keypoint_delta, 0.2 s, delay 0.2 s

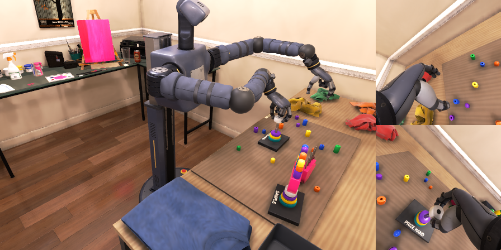R 445 531 969, 4 100 -3, 81 -5 -58, 33, tips 15 21 124, 24 68 125, 6 69 125, -11 42 56, -22 42 51. L 677 456 1101, 0 100 0, -89 0 46, 76, tips 15 -1 124, 24 -92 125, 6 -92 125, -10 -40 66, -22 -39 60. Base. Camera 1458, 1 51 86, 100 -1 0

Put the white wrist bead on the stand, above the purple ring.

R502511499512500492489501509t501521495i499492498m500489497r500500500l501499501 L500500500
